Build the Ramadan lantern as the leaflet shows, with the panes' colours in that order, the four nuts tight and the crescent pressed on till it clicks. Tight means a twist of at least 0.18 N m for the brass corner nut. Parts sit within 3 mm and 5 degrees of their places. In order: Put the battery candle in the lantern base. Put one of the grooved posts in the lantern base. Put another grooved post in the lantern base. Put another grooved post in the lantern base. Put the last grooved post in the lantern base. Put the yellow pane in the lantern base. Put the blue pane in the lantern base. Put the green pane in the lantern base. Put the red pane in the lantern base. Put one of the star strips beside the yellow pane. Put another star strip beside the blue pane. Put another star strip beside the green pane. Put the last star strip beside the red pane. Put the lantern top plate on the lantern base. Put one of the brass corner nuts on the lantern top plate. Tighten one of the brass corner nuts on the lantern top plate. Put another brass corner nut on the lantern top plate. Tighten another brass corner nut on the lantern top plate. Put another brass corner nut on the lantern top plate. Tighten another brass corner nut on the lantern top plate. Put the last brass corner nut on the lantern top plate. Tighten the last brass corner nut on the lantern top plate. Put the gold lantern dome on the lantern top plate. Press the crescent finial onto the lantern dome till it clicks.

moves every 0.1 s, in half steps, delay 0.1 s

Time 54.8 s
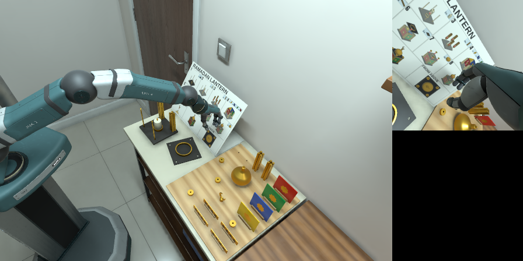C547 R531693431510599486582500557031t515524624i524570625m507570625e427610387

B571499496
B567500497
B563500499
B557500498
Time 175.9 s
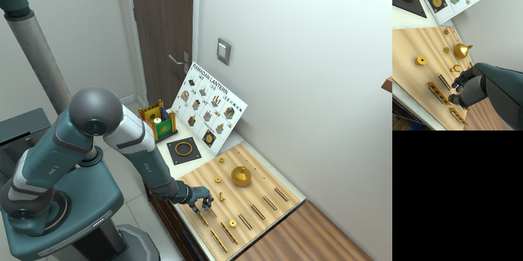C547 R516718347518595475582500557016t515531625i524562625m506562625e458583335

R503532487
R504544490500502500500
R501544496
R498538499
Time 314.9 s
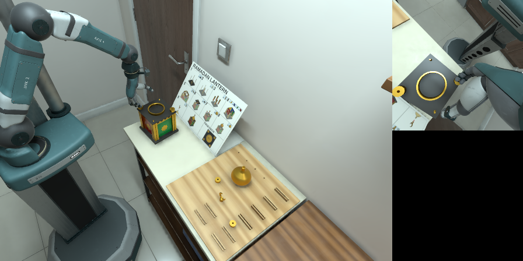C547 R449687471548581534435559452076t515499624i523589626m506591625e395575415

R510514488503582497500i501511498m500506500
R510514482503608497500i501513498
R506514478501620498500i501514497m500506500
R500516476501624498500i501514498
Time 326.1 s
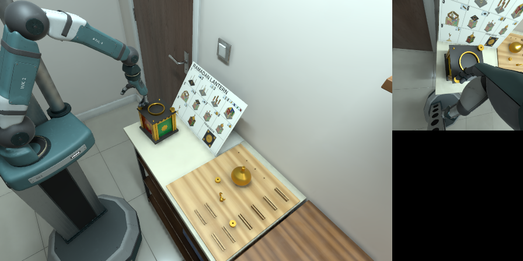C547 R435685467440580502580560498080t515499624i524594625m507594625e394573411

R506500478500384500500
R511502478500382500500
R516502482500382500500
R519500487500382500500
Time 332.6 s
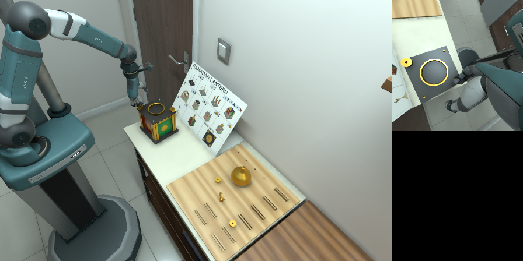C547 R447685474526580554465560428052t516518625i524578626m506592625e394574414

R502506491509438489500t500505499i499498500m500486500
R504508490509420484500t500503500i500496500m500491501
R504506490508412478500m500488500
R501504490507410474500t500501500i500498500m500498500
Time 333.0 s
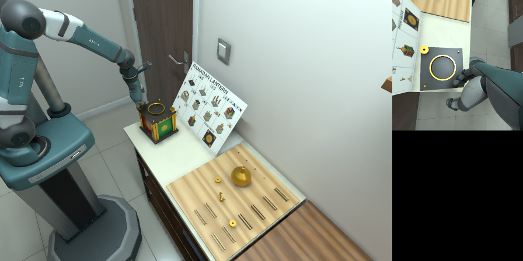C547 R446686473505575566506566425040t516522624i524573626m506581626e393572410

R501504493504408471500t500510498i499495499m500494499
R502504494499406470500t499500500i500499500m500495500
R501506496496408468500i501500500m500495500
R498508496493408465500t500497500i501501500m500500501
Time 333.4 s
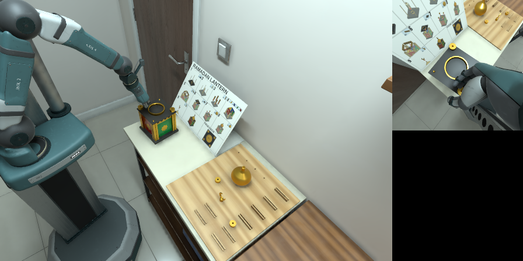C547 R446687471476576561562560449030t515526624i523569625m506573625e392570407

R497508497493408462500t500498500i500501500m500498500
R497508497490408460500
R496508499487406457500
R493506499484406454500
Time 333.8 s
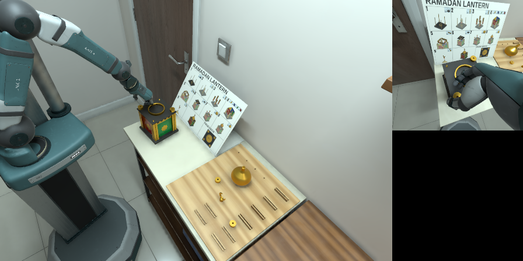C547 R445689470466587536593537499033t515523624i524570625m506571625e392570406

R490504499482408453500
R487506500479410450500
R487506500479410448500
R486508498476410445500
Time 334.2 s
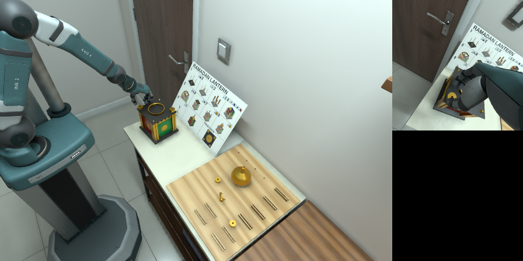C547 R444691468485599506583510555033t515523624i524570625m506571625e391569406

R484508497476412442500
R483506496474416441500
R485506495478432449500
R489510498483452464500
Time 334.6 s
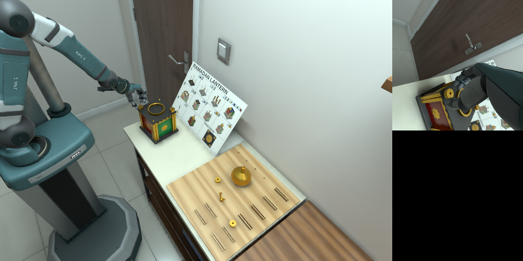C547 R443692467527596492537498593033t515523624i524570625m506571625e388568406

R494516500490474481500
R497520500
R500518500
R498516499500500500500
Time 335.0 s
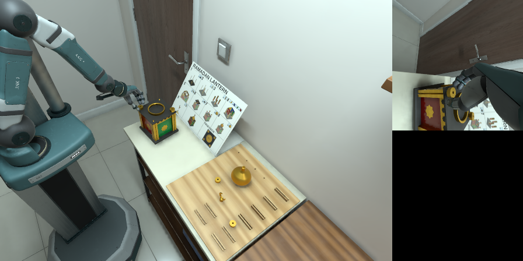C547 R442695467540591491521500598033t515523624i524570625m506571625e389569408

R500510500
R500508500
R500504500
hold
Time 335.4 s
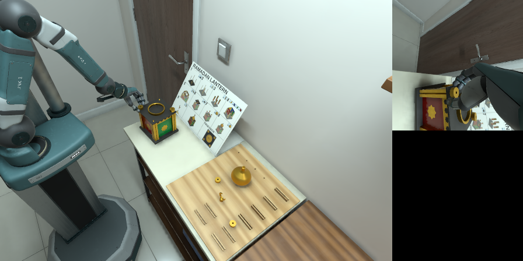C547 R442697467540591491521500598033t515523624i524570625m506571625e390570410

hold
Rt500505500i500495500m500495500
hold
Ri500495500m500495500
Rt500504500i500494500m500495500
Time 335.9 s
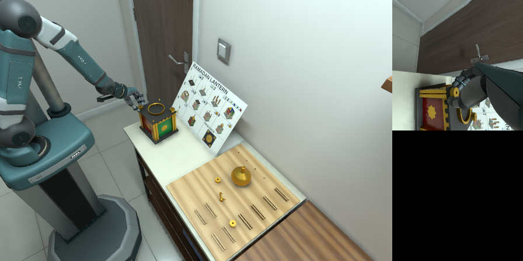C547 R442697467540591492521500598025t515527624i524568626m506567625e390571410

Rt500504500i500494500m500495500
Rt500504500i500493499m500500499
Rt500499500i500492499m500500499
Ri499492499
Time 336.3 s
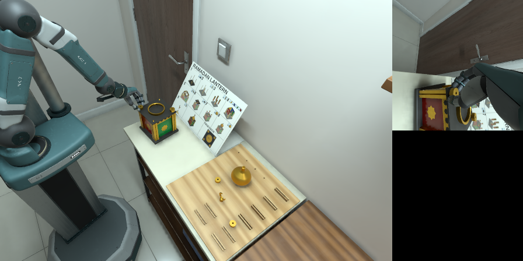C547 R442697467540591492521500598021t515529625i525564626m507565625e390570410

Ri499492499
Ri499491499
Ri499491499
Ri499490499
Rt500506499i498492498m500498500
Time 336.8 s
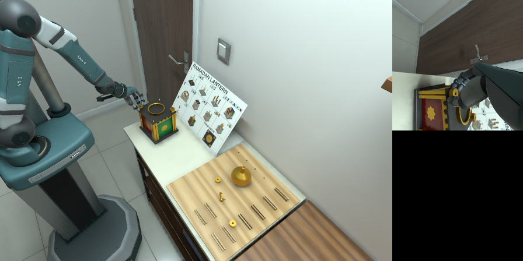C547 R442696468540591492521499598021t515527625i525561627m506565625e390570409

Rt501517495i497488495m500493497
Rt503527491i496483493m499489496
Rt503529489i496481492m499488495
R504506495499504504500m499488495
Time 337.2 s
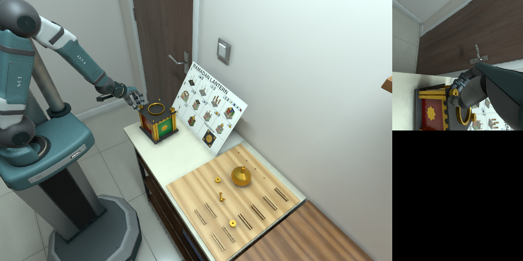C547 R442696468540591492521499598016t515530624i524559627m506563625e390570409

R505506497501512511500
R508506497504524522500
R510504495509538529500t504528489
R511504496514548536500
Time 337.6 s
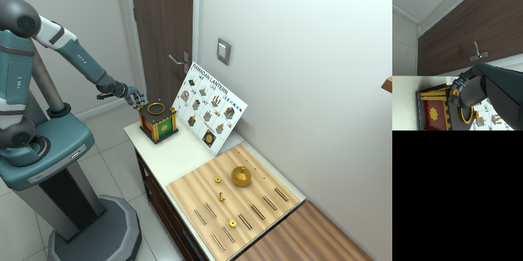C547 R442696468532594491529499596015t514530624i525557626m506563625e390570409

R512502495517554536500
R511502494521556534500t508528489i496486494m499486494
R509502492524556531500
R509502489528558529500
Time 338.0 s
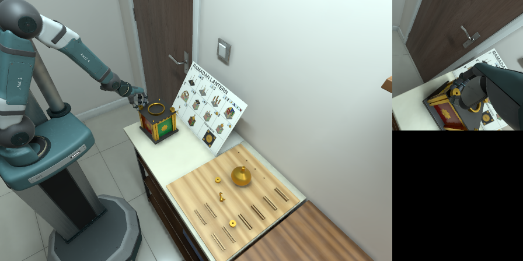C547 R442697468506600496561499580014t512531624i525556626m506564625e392571409

R508504488530558526500
R505504488533554523500
R505504488535552520500
R503504487532544517500
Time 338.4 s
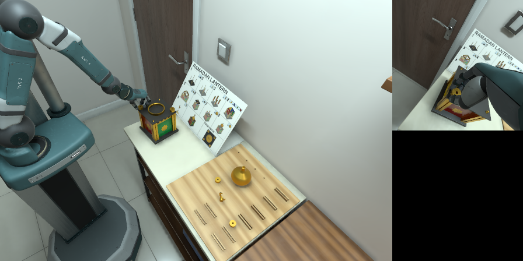C547 R442697468490598518586499551014t512531624i524556626m506565625e393571408

R502504489526534512500
R502504491518522507500t510527490i496485494m500484494
Rt511527490m500485495
hold
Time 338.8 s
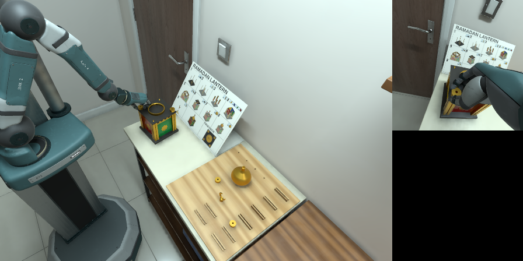C547 R443696467489592538596499529014t510532623i525556626m506565625e394571408

hold
Rt506514496i498492497m500492497
Rt499500500i500499500m500499500
Rt500498500i500502500m500502500
Rt500496500i500504500m500504500
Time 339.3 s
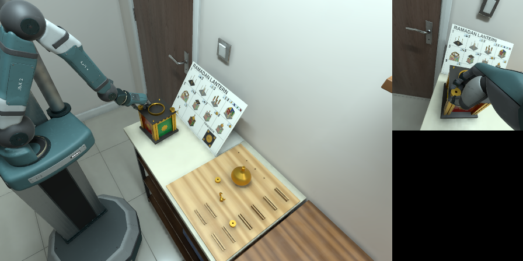C547 R443696467489591539596499528016t510530624i525557626m507565625e394571408

Rt502492500i500515500m500510500
R501504496t504492500i500515499m499512501
Rt504496500i499514497m499514501
Ri499503499m498514502
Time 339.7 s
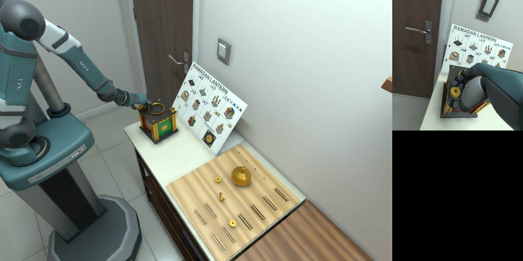C547 R443696467490591539596499528034t513522624i525571626m507570624e394571408

R503504503493494499500i499498500m498512501
R503504503483482496500m498513502
R503502505471464488500m498514502
R502502510459444480500t501501501i500499500
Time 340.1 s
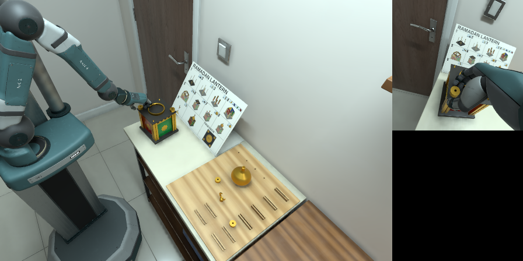C547 R442697466489594531593499536035t514522624i524572625m506572624e393571407

R500502513453428472500m499514503
R497504513454420465500
R492504509460418458500
R486502507467418450500m501496500
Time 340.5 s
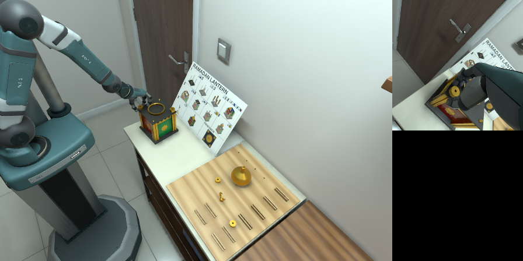C547 R443697467504600498564499577040t515523625i524571625m505586626e392571408

R485502503474430454500m501491499
R489504501483448462500m501486499
R494502500491468474500m500489499
hold
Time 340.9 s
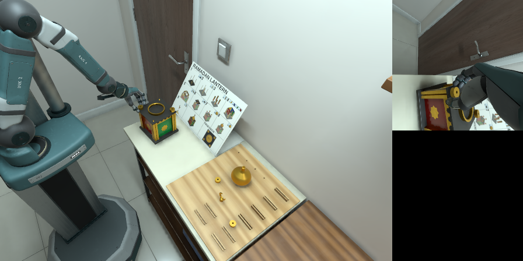C547 R442697467537592491524500597035t515523625i524571625m506575626e391571409

hold
hold
Rt500506500i500495500m500495500
hold
Rt500506500i500495500m500495500
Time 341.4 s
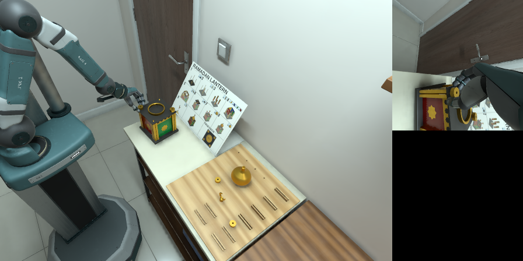C547 R442697467540591492521500598028t515526625i524569625m506569625e391571410

Rt500505500i500501500m500495500
Rt500500499i500501500m500495500
Rt500506498i499496499m500498499
Rt501515496i499491498m500494497
Rt501514496
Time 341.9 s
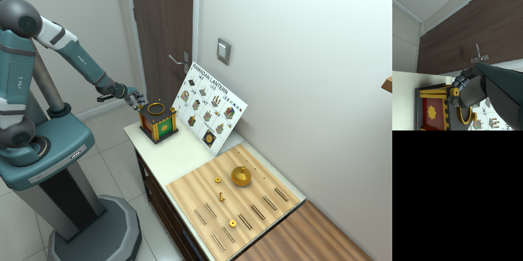C547 R442697467540591492521500598022t515529624i524567625m506565626e390571410

R501502498502504504500t502516495i499492498m500493497
R503502500501512511500t502519494i499492498m500491496
R506500500506524521500t502521493i499492498m500490496
R508500499509538529500t503524491i499490497m499488495
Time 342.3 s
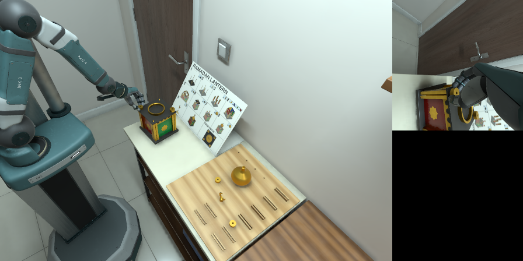C547 R442697467535593491527500596019t514530624i524564625m506565625e390571410

R510500498515548534500t505527489m499487494
R510498498517552536500t507528489m499487494
R510498498521554534500m500487494
R511498496525558529500
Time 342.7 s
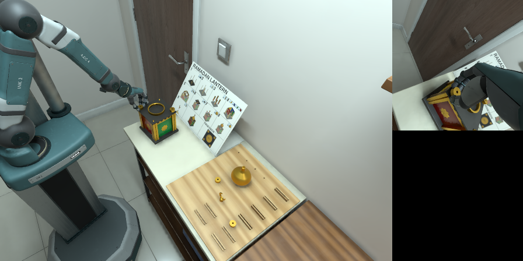C547 R442697467509599494556500583017t511531624i524561624m506564625e391571409

R511500494529558528500
R511500491530558526500
R508502491533554523500m499485494
R508502491535552520500
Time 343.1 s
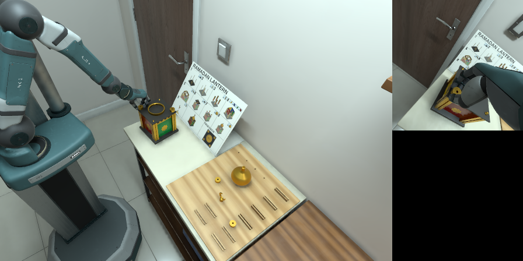C547 R442697467491599514584500554015t515533624i524560624m507566625e393571408

R506504490534544516500
R506504490526534512500
R505504491516522509500
Rt509526489m498485494
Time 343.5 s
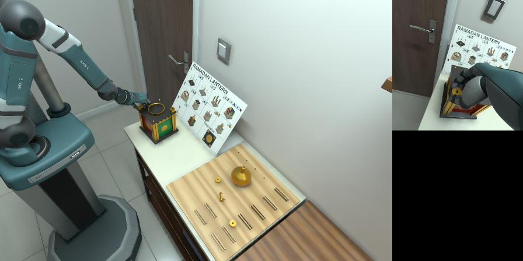C547 R442697468489592537595499530016t511532623i524560624m507567625e394571408

hold
hold
Rt501512496i499498499m499492497
Rt492497501i500501501m501501501
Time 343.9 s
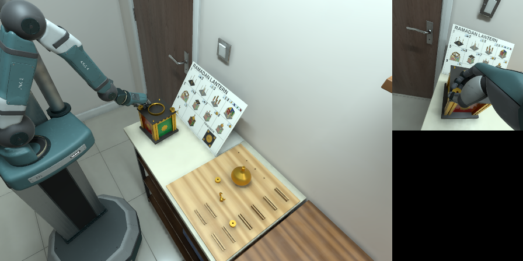C547 R443697468489591539596499528012t520535623i524558623m507566624e394571408

Rt492495501i501503501m501503501
Rt492494500i501505500m500505501
Rt496492499i500508500m499508500
Rt499492499i500509500m499509500
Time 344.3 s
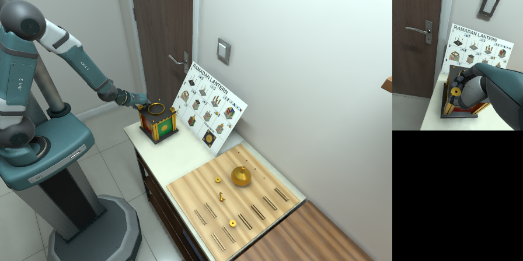C547 R443697467489591539596500528023t512528624i525564624m508568625e394571408

Rt502495500i499508501m499509501
Ri499503501m498509502
R503504500496494499500t502500501m498509502
R504504501484484494500
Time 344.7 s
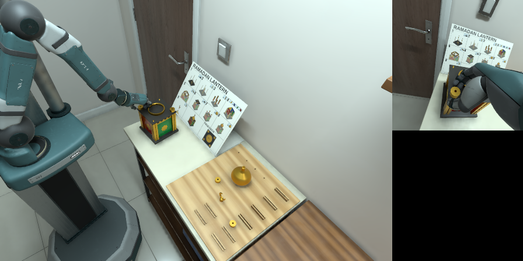C547 R443697467489592539596499528034t514522624i524572625m508571624e394571408

R503502505469464489500i500499500m497510502
R502502510456444481500
R500502513451428471500m498511503
R495502512455420464500
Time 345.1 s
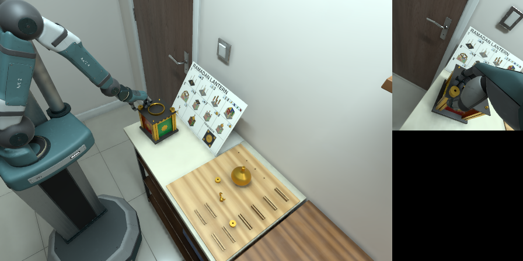C547 R443697466492599514583499555035t514522624i523571625m505574625e393571408

R492502509460416458500
R488502508465418451500m499501500
R486502504474430454500m501496500
R489504501483448462500m502490499
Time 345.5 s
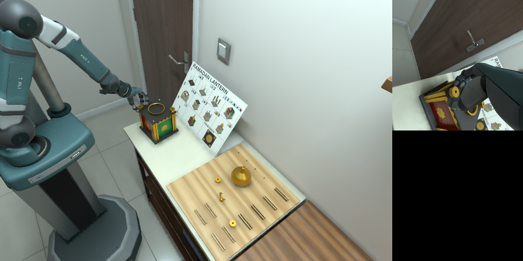C547 R443697467524597490539499592039t514522624i523571625m504581627e391571409

R494504500493470475500m502491499
R497502500498488487500m501494499
hold
R498498499500500500500
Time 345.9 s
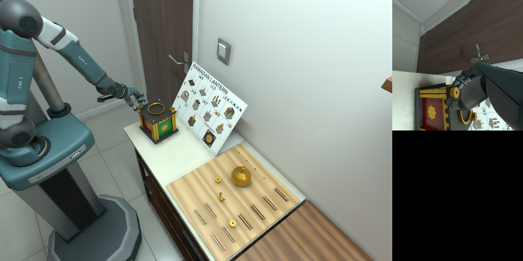C547 R442697467540591492521500598034t514522624i523571625m506572626e391571410

R500498500
R500500500
Rt501505500i500495500m500494500
hold
